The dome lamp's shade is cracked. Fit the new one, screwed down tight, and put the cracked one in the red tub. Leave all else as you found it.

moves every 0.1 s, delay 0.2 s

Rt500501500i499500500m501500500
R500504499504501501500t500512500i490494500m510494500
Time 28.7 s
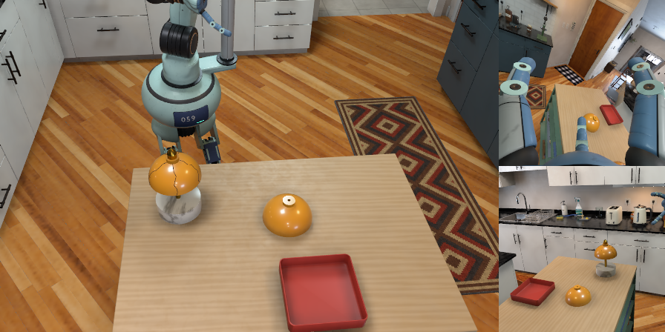C544 R487652578595509470469506405142t500418647i571541647m429541647e451631679

R501511498510501503500
R501516497515502504500t500511499i491495499m509495499
R501519496517503504500t500507499i491495499m509495499
R500519496518504505500t500506500i490495500m510495500
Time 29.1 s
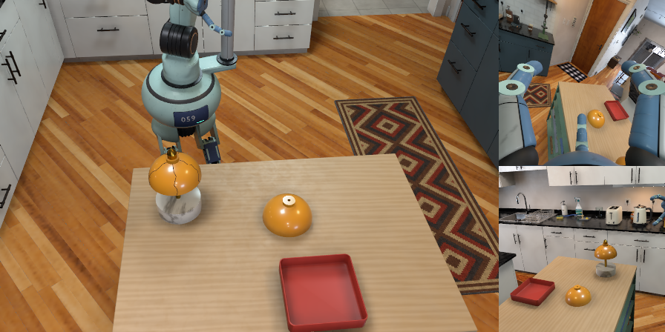C544 R488656578594516470467517407124t500430647i561535647m439535647e450630679

R499519497517505506500t500505500i490494500m510494500
R498519497517506506500t500506500i489494500m511494500
R498519496517506505500t500507500i490494500m510494500
R497519496516507505500t500508500i490494500m510494500
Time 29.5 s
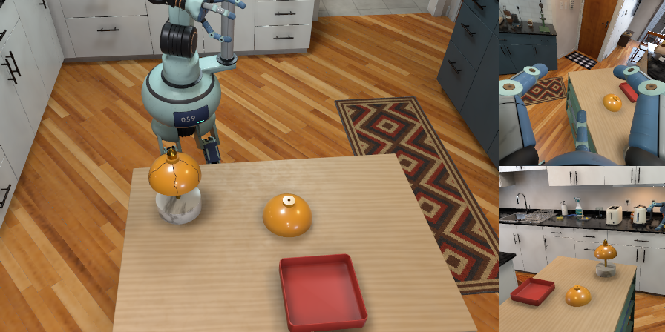C544 R487665576590531470459538417102t500437647i549529647m451529647e447630679

R496519496516508506500t500508500i490494500m510494500
R495518496515508506500t500508500i490494500m510494500
R494518495515509506500t500509500i490494500m510494500
R494518494514510506500t500509500i490494500m510494500
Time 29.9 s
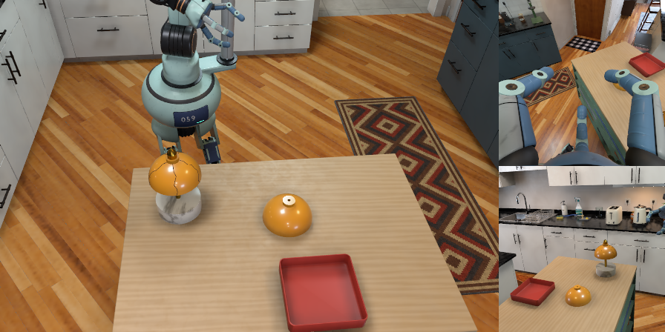C544 R485674574584545470447553433077t500447646i538522647m462522647e444629678

R493517494513511506500t500512500i496497500m504497500
R492516494513512506500t500512500i495497500m504497500
R491515493512512506500t500512500m503498500
R490514492511513506500t500504499i493496498m507496498
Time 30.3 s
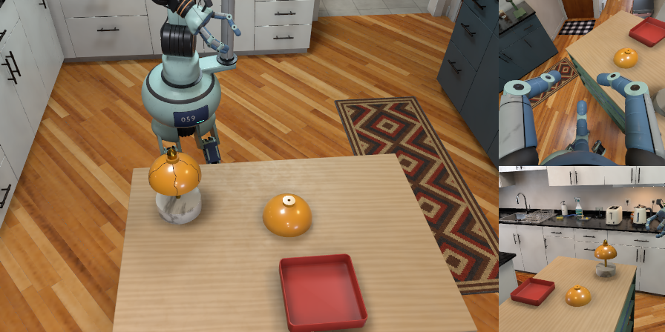C544 R482682572574559468433559455056t500460647i530517647m470517647e441628677

R490514490511515506500t500516495i476487490m524487490
R489512490510516506500t500506499i493496498m507497498
R489510489508516505500t500517495i484491492m516491492
R489508488506516504500t500495503i513507505m487507505
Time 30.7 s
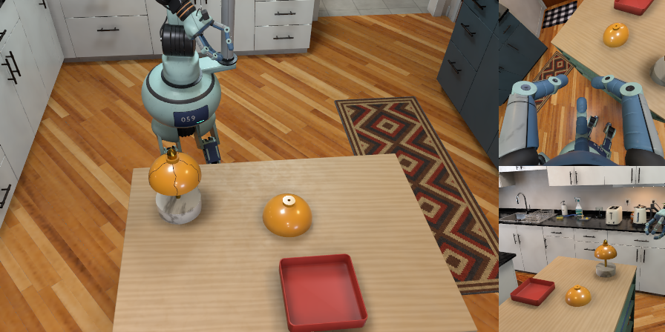C544 R477689568561570464421559481023t500474644i514508642m486508641e438628675

R489507486505517504500
R489505485504518503500
R489503483503519502500i507504502
R490500482501519501500
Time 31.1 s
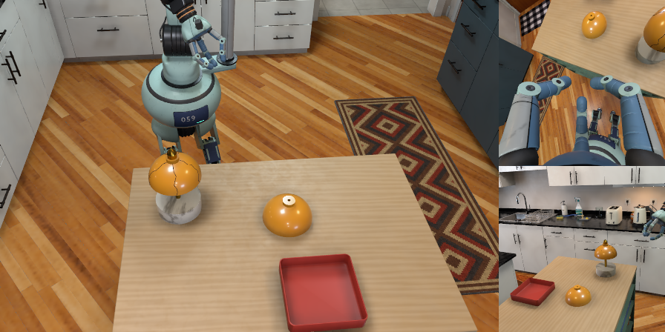C544 R472692562547577457417555506041t500470646i524514646m475514646e435627674

R492497481499518499500
R493494481497518498500
R494491480496518497500
R497489480495517495500
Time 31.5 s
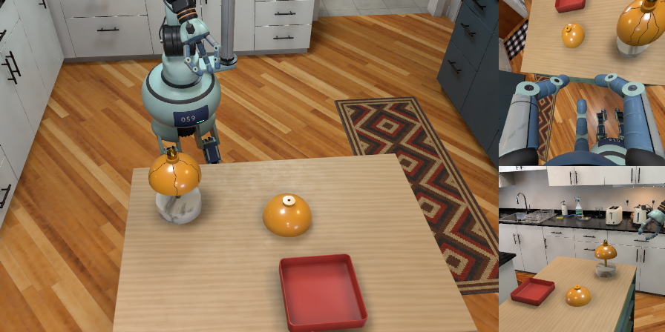C544 R467691553534576445422555529045t500469647i527515646m473515646e432626671

R499486479494516493500
R501484479493515491500
R503482480492514490500
R504482483492512490500
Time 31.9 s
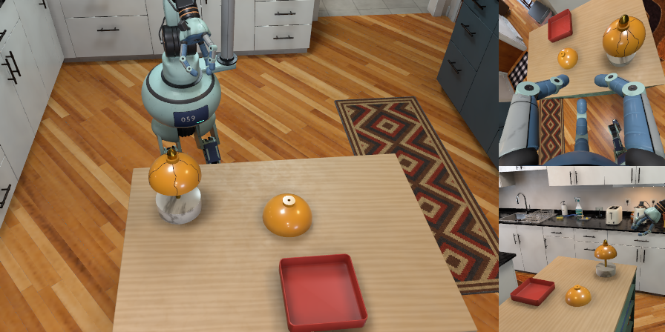C544 R466685543526568432436565541045t500469647i527515646m473515646e430626669

R505484486493509491500
R504489491495505493500
R501495496
hold
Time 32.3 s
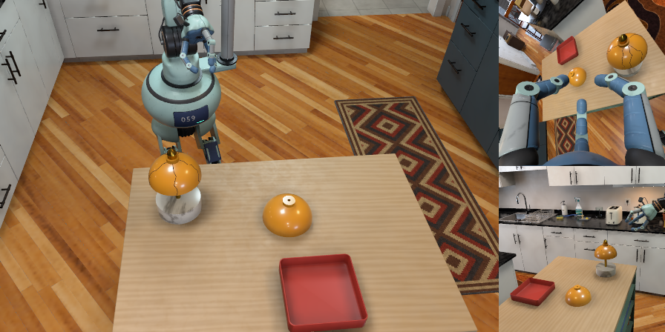C544 R468678537524558422451576542045t500469647i527515646m473515646e428625667

hold
R500500500
B504502498
B515508493
B528515486
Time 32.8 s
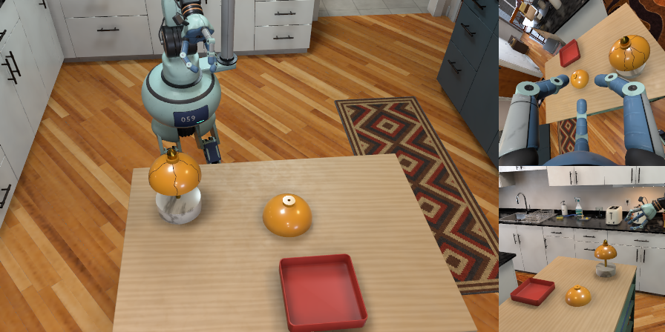C544 R468678536524557422452577542045t500469647i527515646m473515646e428625667

B540521480
B548524476
B549525476
B545523477
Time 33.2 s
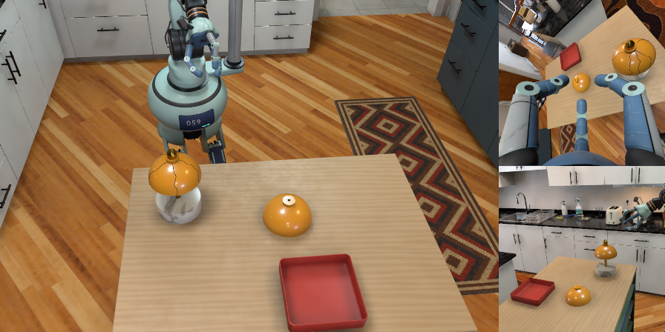C544 R475678525521557421454577544045t500469647i527515646m473515646e443625655

B536518481
B525512487
B511506495
hold
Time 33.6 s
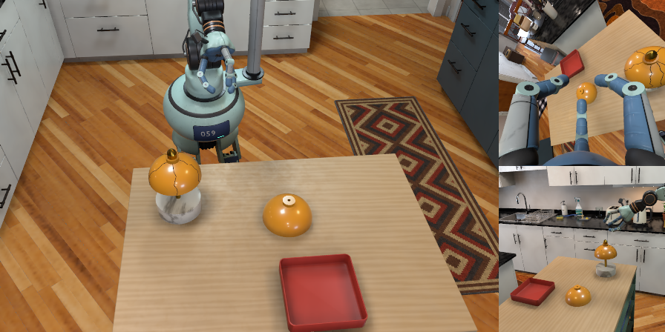C544 R483678508515558420456577547045t500469647i527515646m473515646e458625642

hold
hold
hold
hold
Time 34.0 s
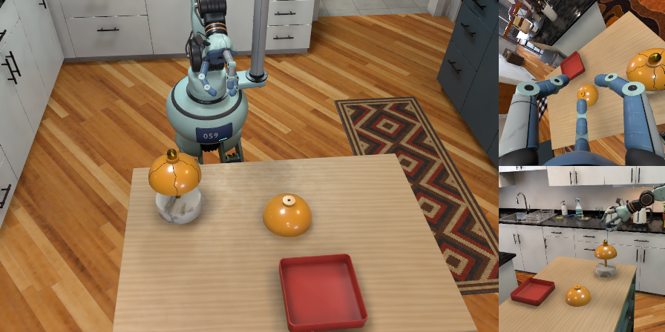C544 R482677508515557419457577547045t500469647i527515646m473515646e458625642

hold
hold
R494503497504502500500
R488507493509504500500
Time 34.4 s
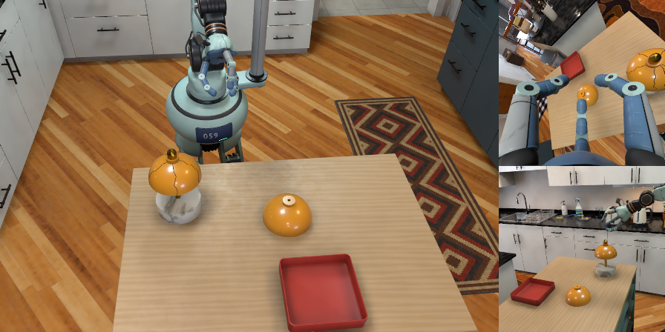C544 R483678508515557420457577547045t500469647i527515646m473515646e458625642

R484510490513506501500
R481511488514508501500
R479512488515508500500
R479512488515508500500
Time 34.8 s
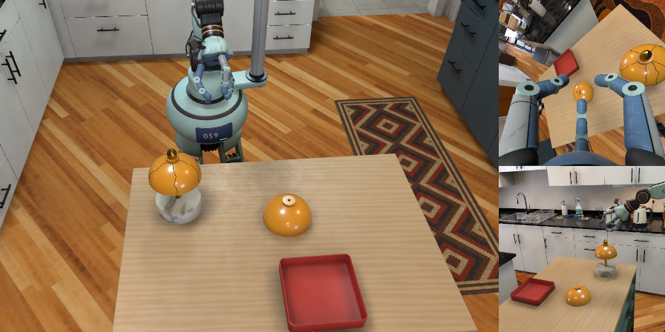C544 R477681505510568428460569560046t500469647i527515646m473515646e462623634

R480512488515508500500
R479513487515508500500
R479513487515508500500
R479512488515508499500
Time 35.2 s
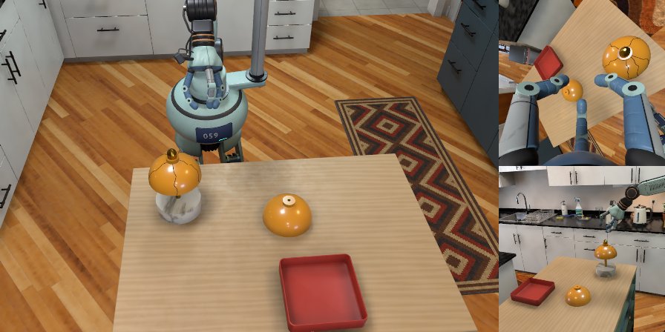C544 R468687500502583444469553579046t500469647i527515646m473515646e465622619

R479512488515507499500
R479513488516507499500
R479513487515508499500
R479513487515508499500
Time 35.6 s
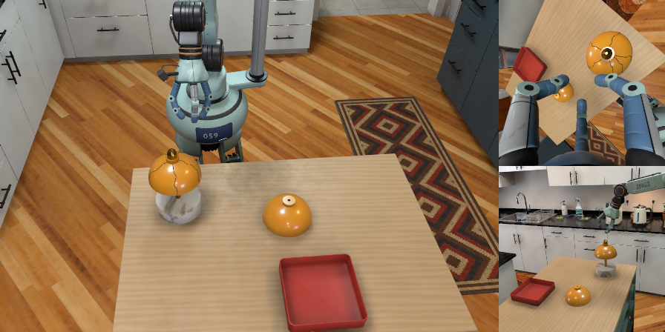C544 R458692496499594465479534592046t500469647i527515646m473515646e465624601

R479514488515507498500
R479514488515507498500
R482512489513506499500
R486509491510505499500
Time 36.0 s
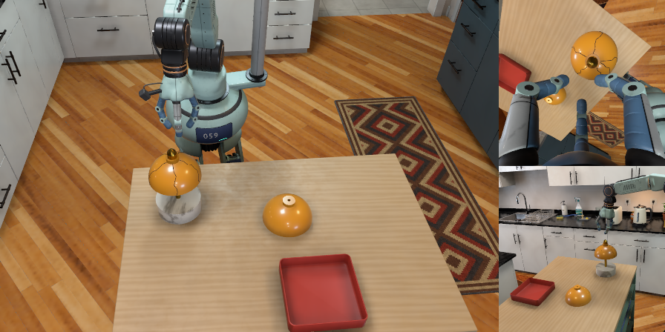C544 R449698491499599488491512599046t500469647i527515646m473515646e461629582

R492505496
R497502499502501500500
hold
hold
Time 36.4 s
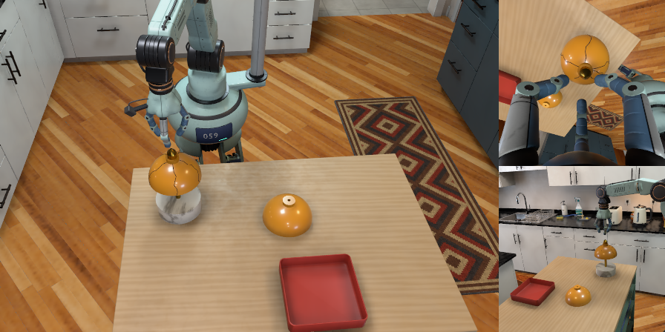C544 R444701488500600500497500600046t500469647i527515646m473515646e459633574

R500506501
R500512503
R501519504
R501524505
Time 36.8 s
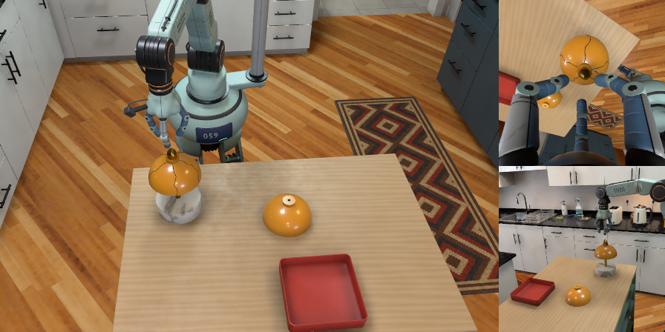C544 R444703489500600500497500600046t500469647i527515646m473515646e459633574

R501526504499500500500
R500525502
R500519501
R500513500
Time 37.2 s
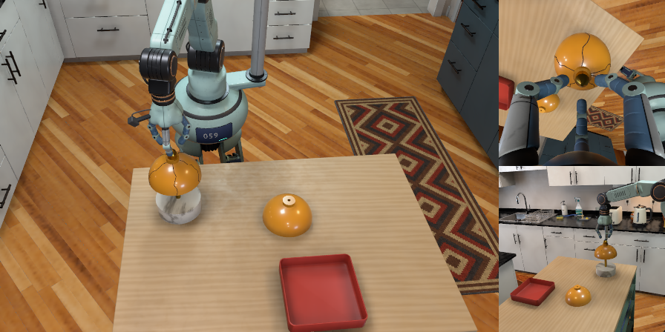C544 R445713490500600500497500600046t500469647i527515646m473515646e459633574

R500507500
hold
hold
R500500500
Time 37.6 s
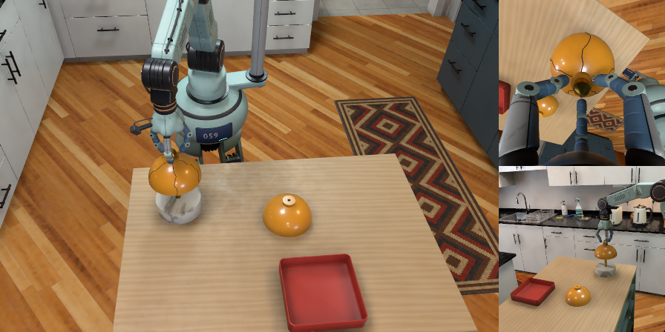C544 R445718491500600500497500600046t500469647i527515646m473515646e459633574

Rt500505500i496498500m504498500
hold
Rt500505500i496498500m504498500
Rt500505500i496498500m504498500
Rt500505500i496498500m504498500
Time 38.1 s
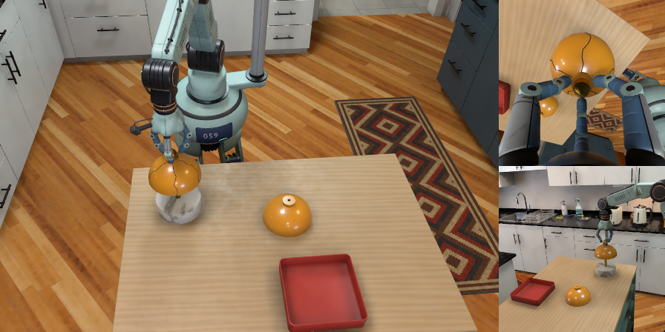C544 R445718491500600500497500600037t500474647i524514646m477513646e459633574

Rt500505500i496498500m504498500
Rt500505500i496498500m504498500
Rt500505500i496498500m504498500
Rt500500499i496497500m504498500
